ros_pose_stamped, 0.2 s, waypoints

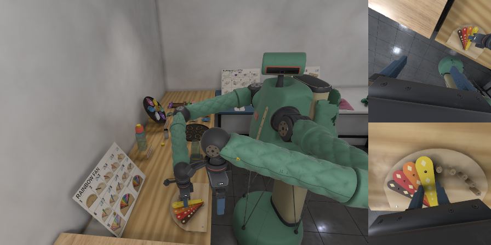R 653 331 46, 0 0 -100, 3 -100 0, 30. L 556 616 382, 0 0 -100, 0 -100 0, 110. Base. Camera 668 1115 934, -5 -88 -47, -99 9 -7
right_pose: {position: {x: 0.6532, y: 0.3310, z: 0.0464}, orientation: {x: 1.000, y: 0.016, z: -0.001, w: 0.000}}
right_gripper: {position: 0.0301}
left_pose: {position: {x: 0.5562, y: 0.6158, z: 0.3817}, orientation: {x: 1.000, y: 0.000, z: -0.001, w: 0.000}}
left_gripper: {position: 0.1100}
base: {forward: 0.0000, left: 0.0000, turn_left: 0.000}

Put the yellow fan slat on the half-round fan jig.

right_pose: {position: {x: 0.6533, y: 0.3308, z: 0.0427}, orientation: {x: 1.000, y: 0.012, z: -0.001, w: 0.000}}
right_gripper: {position: 0.0267}
left_pose: {position: {x: 0.5567, y: 0.6158, z: 0.3814}, orientation: {x: 1.000, y: 0.000, z: 0.000, w: 0.000}}
base: {forward: 0.0003, left: 0.0001, turn_left: 0.001}
